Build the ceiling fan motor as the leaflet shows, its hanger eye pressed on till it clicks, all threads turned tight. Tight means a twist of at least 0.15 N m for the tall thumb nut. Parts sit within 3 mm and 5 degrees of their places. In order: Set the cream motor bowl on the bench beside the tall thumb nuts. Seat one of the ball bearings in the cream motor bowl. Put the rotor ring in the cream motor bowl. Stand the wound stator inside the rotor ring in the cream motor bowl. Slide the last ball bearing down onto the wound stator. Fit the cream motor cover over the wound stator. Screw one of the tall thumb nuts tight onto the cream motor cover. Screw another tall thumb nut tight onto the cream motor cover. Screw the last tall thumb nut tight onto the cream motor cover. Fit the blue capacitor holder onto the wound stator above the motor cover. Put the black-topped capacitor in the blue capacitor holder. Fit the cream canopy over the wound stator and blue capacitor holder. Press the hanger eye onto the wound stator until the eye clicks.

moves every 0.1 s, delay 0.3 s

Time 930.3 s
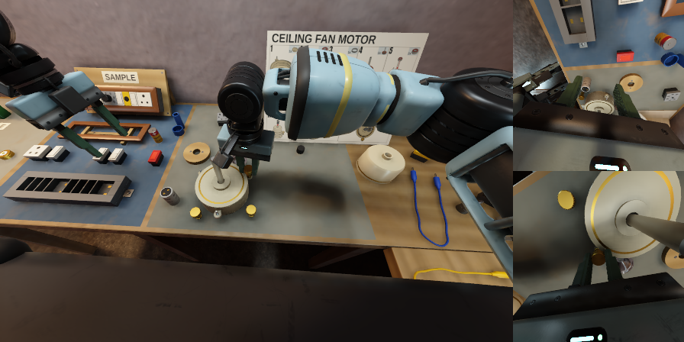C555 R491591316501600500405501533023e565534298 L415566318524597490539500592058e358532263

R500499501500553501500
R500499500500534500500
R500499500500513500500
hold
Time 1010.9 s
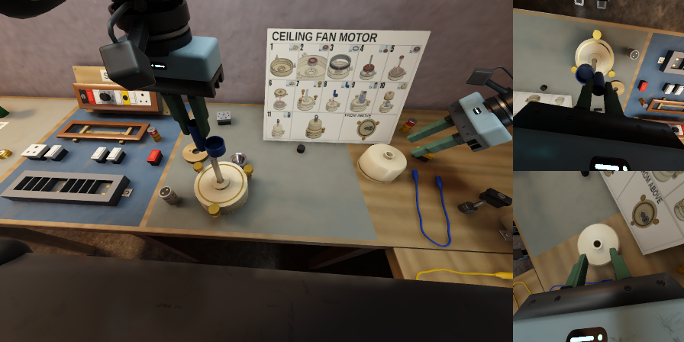C555 R593577325453587515531500595040e636538242 L471547305500600500401500514021e395497288

hold
hold
hold
hold
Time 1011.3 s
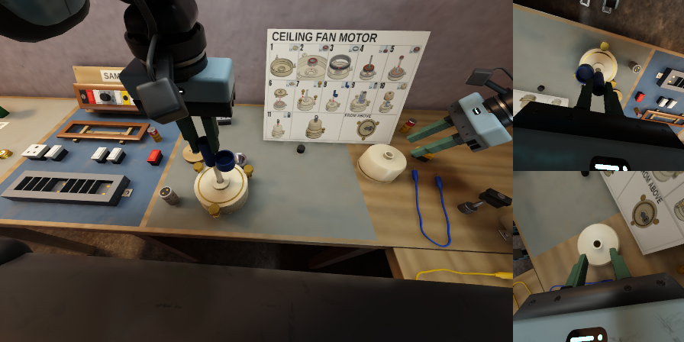C555 R594578325453587515531500595040e636538242 L474550300499600500400499504021e398498290

hold
L500500501
hold
L500500501
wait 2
L498501507
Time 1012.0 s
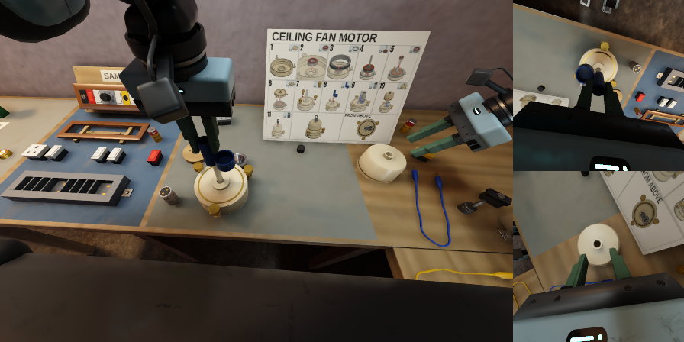C555 R593578325453587515531500595040e636538242 L474550301499600500400499505021e398498290

L497502513
L497506515
L497510513
L498510508
L500509502
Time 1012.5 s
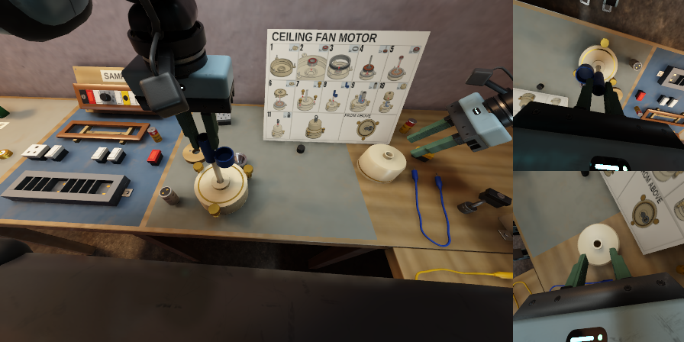C555 R593577325453587515531500595040e636538242 L473551303499600500400499505021e398499291

L500508499
L500508499
L500508501
L500507501500500500500
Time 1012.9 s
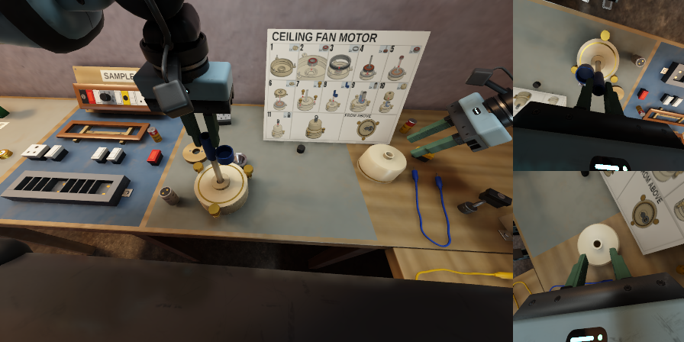C555 R594577325453587515531500595040e636538242 L473555307500600500400500504021e398501292

hold
hold
L500500500
hold
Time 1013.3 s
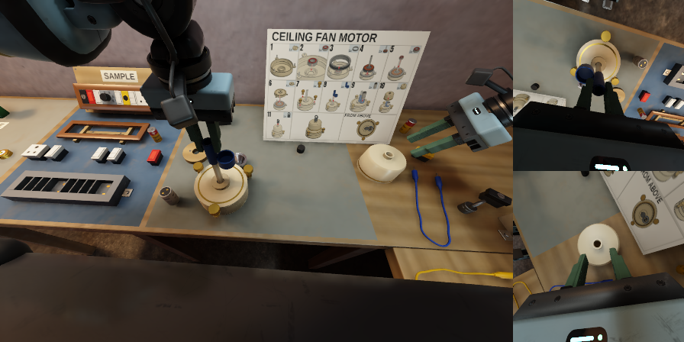C555 R593578325453587515531500595040e636538242 L473558307500600500400500505021e397503293

L500501500
L500507500
L499515500
L499521500
L500523500
L500525500e501508504
